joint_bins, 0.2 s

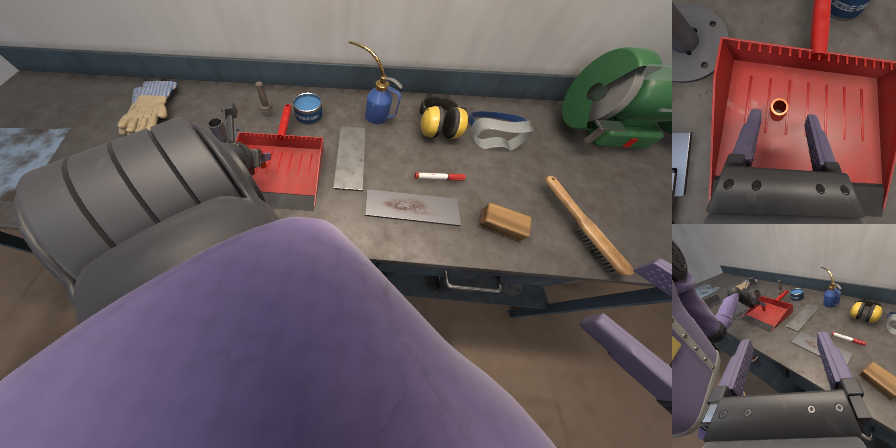R joints 9 30 14 134 -69 80 -36, 258 -81 326, 13 98 -12, 99 -13 2, 68. L joints -2 4 75 103 28 -65 150, 175 507 64, 52 51 -68, 70 -71 0, 46. Torso joints 485. Camera 65 49 508, 29 35 -89, 77 -64 0

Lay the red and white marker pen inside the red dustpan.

128 128 128 128 128 128 128 255 122 122 119 161 132 104 134 173 128
